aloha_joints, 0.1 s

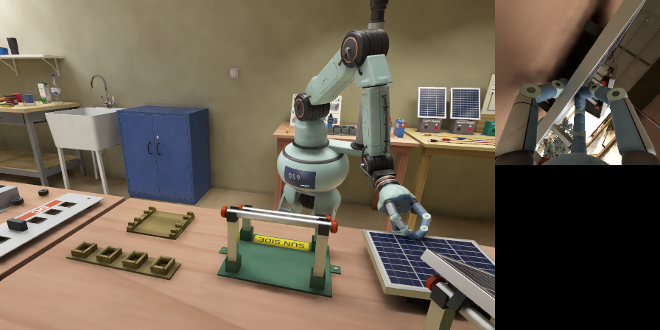R joints -50 46 120 19 -58 -10, 403 445 50, 74 51 -44, 37 25 90, 12, tips 0 -22 146, 5 8 140, -6 8 140. Torso joints 254. Base. Camera 1082 410 416, -79 -52 -32, -56 83 1
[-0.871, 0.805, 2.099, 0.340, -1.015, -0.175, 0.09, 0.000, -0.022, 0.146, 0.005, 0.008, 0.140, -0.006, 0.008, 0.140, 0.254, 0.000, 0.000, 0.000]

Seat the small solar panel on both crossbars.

[-0.871, 0.804, 2.099, 0.341, -1.009, -0.176, 0.11, 0.000, 0.010, 0.127, -0.016, -0.010, 0.120, 0.015, -0.008, 0.121, 0.254, 0.000, 0.000, 0.000]
